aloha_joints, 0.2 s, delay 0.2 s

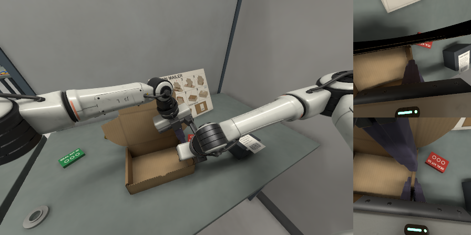R joints 104 44 -116 131 -123 70 -87, 447 -159 836, 47 2 -88, 4 -100 0, 9. L joints 98 -3 -97 67 -74 69 -109, 481 -151 895, 1 -31 -95, 4 -95 31, 0. Torso joints 291. Base. Camera 154 -25 1276, 77 -23 -59, -28 -96 0
[1.712, -0.056, -1.695, 1.177, -1.287, 1.204, -1.908, 0.00, 1.811, 0.768, -2.029, 2.282, -2.148, 1.223, -1.524, 0.07, 0.291, 0.000, 0.000, 0.000]

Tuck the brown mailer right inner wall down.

[1.684, -0.060, -1.712, 1.171, -1.304, 1.181, -1.913, 0.00, 1.810, 0.772, -2.030, 2.280, -2.149, 1.218, -1.527, 0.06, 0.291, 0.000, 0.000, 0.000]
